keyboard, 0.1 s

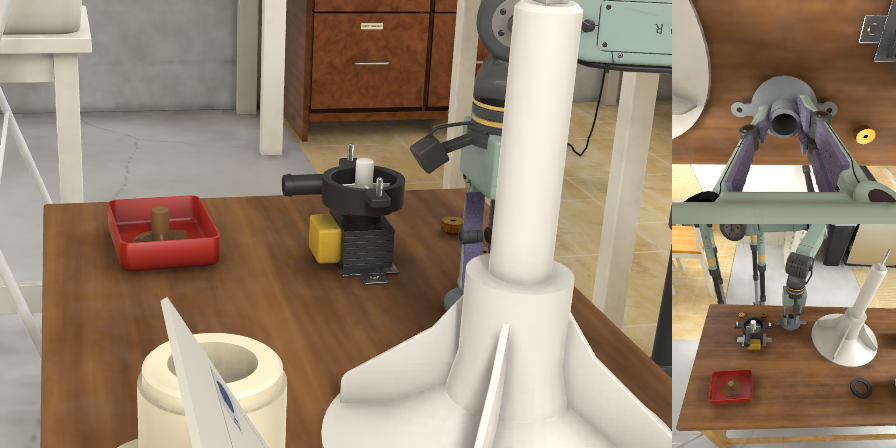R 162 411 957, 0 100 0, -24 0 97, 31. Camera 1106, 2 35 94, 100 -4 0

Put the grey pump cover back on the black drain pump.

> r11 x10
